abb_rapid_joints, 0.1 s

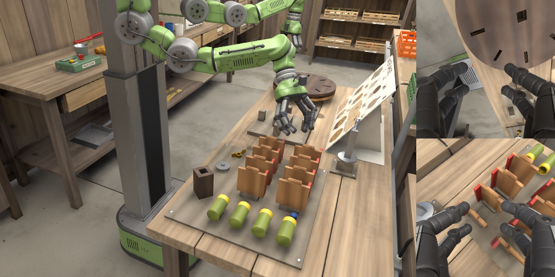R joints -21 -7 55 54 112 101 -58, 603 -160 962, 46 -46 -76, -71 -71 0, 42, tips 18 -29 146, 18 29 147, -18 29 147, -18 -29 147. L joints 42 -8 78 40 115 158 -130, 400 466 1005, -5 -13 -99, 94 -34 0, 49, tips 18 33 147, 18 -33 147, -18 -33 147, -18 32 147. Torso joints 791. Base. Camera 715 -1016 1414, -37 77 -52, 90 44 1
T_ROB_R: MoveAbsJ [-20.5,-7.3,55.4,54.0,112.0,101.3,-57.8], vmax, fine, tool0;
T_ROB_R: g_MoveTo 42.1;
T_ROB_R: Set_thumb [18.4,-29.0,146.5];
T_ROB_R: Set_index [18.4,29.1,146.6];
T_ROB_R: Set_middle [-18.4,29.1,146.6];
T_ROB_R: Set_ring [-18.4,-29.2,146.6];
T_ROB_L: MoveAbsJ [42.3,-8.2,78.0,39.7,115.2,158.3,-129.7], vmax, fine, tool0;
T_ROB_L: g_MoveTo 49.5;
T_ROB_L: Set_thumb [18.4,33.0,146.7];
T_ROB_L: Set_index [18.4,-32.5,146.7];
T_ROB_L: Set_middle [-18.4,-32.5,146.7];
T_ROB_L: Set_ring [-18.4,32.4,146.7];
Set_torso [791.5];
Set_base [0.0,0.0,0.0];

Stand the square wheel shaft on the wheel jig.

T_ROB_R: MoveAbsJ [-21.8,-8.6,53.4,56.0,113.9,92.9,-57.8], vmax, fine, tool0;
T_ROB_R: g_MoveTo 42.7;
T_ROB_R: Set_thumb [18.4,-29.0,146.6];
T_ROB_R: Set_index [18.4,28.3,146.6];
T_ROB_R: Set_middle [-18.4,28.3,146.6];
T_ROB_R: Set_ring [-18.4,-28.3,146.5];
T_ROB_L: g_MoveTo 50.2;
T_ROB_L: Set_thumb [18.4,33.1,146.7];
T_ROB_L: Set_index [18.4,-31.6,146.5];
T_ROB_L: Set_middle [-18.4,-31.6,146.5];
T_ROB_L: Set_ring [-18.4,31.6,146.5];
